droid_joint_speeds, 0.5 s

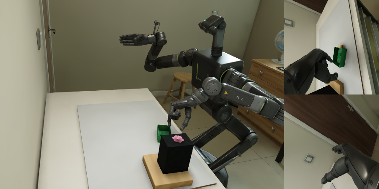R joints 64 43 -16 136 20 -96 136, 523 -253 1170, 87 49 -1, 48 -86 -14, 96, tips 15 -12 123, 21 106 124, 4 106 125, -13 107 122, -28 104 102. L joints 115 83 -91 116 86 -63 -30, 487 381 951, 35 37 -86, -58 80 11, 26, tips 15 -18 124, 15 -75 126, 6 -43 74, -10 -41 66, -21 -40 59. Torso joints 186. Base. Camera 954 1085 1484, -35 -83 -44, -93 34 10

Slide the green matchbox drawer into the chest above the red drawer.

[0.05, 0.00, -0.01, 0.00, 0.02, -0.03, 0.00, 0.00, 0.000, 0.000, 0.000, 0.000, 0.000, 0.000, 0.000, 0.000, 0.000, 0.000, 0.000, 0.000, 0.000, 0.000, 0.000, 0.15, -1.00, -0.36, 0.25, -0.83, -0.94, 1.77, 0.74, 0.000, 0.000, 0.000, 0.000, 0.000, 0.000, 0.000, 0.000, 0.000, 0.000, 0.000, 0.000, 0.000, 0.000, 0.000, -0.007, 0.000, 0.000, 0.000]
